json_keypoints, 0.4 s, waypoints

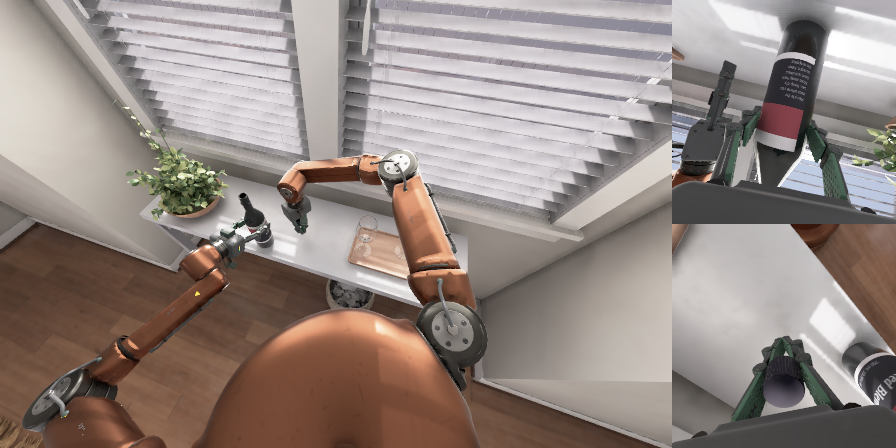R 628 -134 57, -1 0 -100, -24 97 0, 11. L 681 22 142, 58 -69 -42, 76 64 0, 73. Camera 102 -32 863, 50 -25 -83, -45 -89 0
{"right": {"points": [629.1, -133.8, 177.1, 631.9, -148.8, 57.1, 624.5, -118.7, 57.1]}, "left": {"points": [610.5, 104.9, 192.9, 716.3, 51.8, 142.2, 644.9, -8.3, 142.2]}}

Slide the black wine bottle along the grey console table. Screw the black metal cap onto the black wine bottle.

{"right": {"points": [628.7, -133.9, 150.6, 630.7, -143.5, 30.6, 625.8, -123.8, 30.6]}, "left": {"points": [610.0, 105.2, 193.5, 711.9, 48.9, 142.6, 648.0, -4.9, 142.6]}}
